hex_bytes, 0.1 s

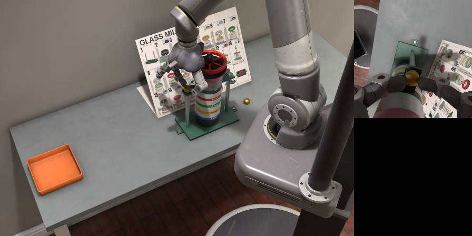R 15 1030 1108, 0 100 0, -67 0 75, 17, tips 0 -23 158, 30 109 169, 0 18 160, -30 109 169. Base. Camera 1235, -1 73 68, 100 2 0

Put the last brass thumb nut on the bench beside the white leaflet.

8058017F2800800800FBC8008008008007E080D8008008008007DF814800800800
